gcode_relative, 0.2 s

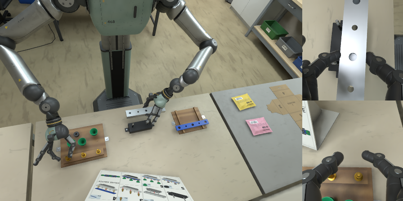R 656 -359 143, 79 7 -61, 8 -100 -1, 29, tips 0 -24 145, 23 103 129, 0 22 147, -23 102 129. L 495 74 124, 9 -62 -78, -99 0 -12, 33, tips 0 27 144, 23 -78 145, 0 -24 145, -23 -79 145. Base. Camera 910 -149 972, -47 27 -84, 27 95 15

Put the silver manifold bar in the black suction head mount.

T1 G91 G1 X0.1 Y-0.5 Z-0.2 A0.0 B0.0 C0.0 S28.5
T2 G91 G1 X-1.4 Y-23.4 Z-1.5 A0.0 B0.0 C0.0 S18.9
